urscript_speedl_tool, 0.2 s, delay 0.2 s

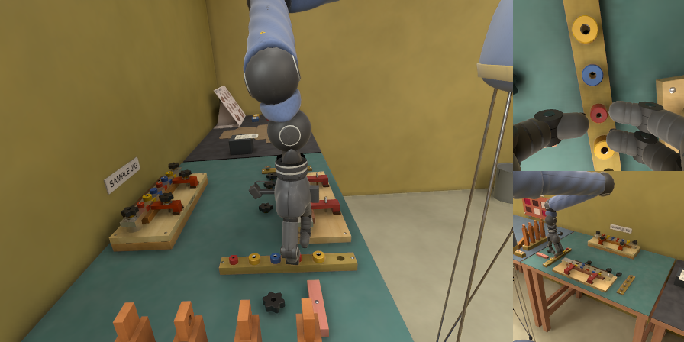R 49 382 505, 1 100 4, 27 -4 96, 18, tips 0 -21 159, 15 19 160, -15 19 160. Camera 426, -3 36 93, 100 9 0

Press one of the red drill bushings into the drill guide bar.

speedl(in_tool([0.000, -0.003, 0.020, 0.02, 0.01, 0.02]), a=5)
rq_move(225)
set_thumb([0.000, 0.000, 0.000])
set_index([0.000, 0.000, 0.000])
set_middle([0.000, 0.000, 0.000])
